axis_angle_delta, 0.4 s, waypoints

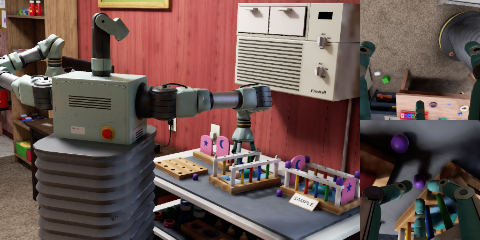R 479 -436 58, -19 -3 -98, -65 -74 15, 29, tips 0 -23 146, 20 11 146, -19 11 146. L 370 372 288, 0 0 -100, 0 -100 0, 142, tips 0 82 147, 71 -41 147, -71 -41 147. Base. Camera -1393 -652 669, 94 25 -23, 26 -97 2

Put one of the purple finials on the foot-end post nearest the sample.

right position: -0.1 -0.1 -2.6; gripper: 3.0; thumb: 0.0 0.0 0.0; index: 0.0 0.0 0.0; middle: 0.0 0.0 0.0
left rotation: -0.81 -0.46 0.36 0.1
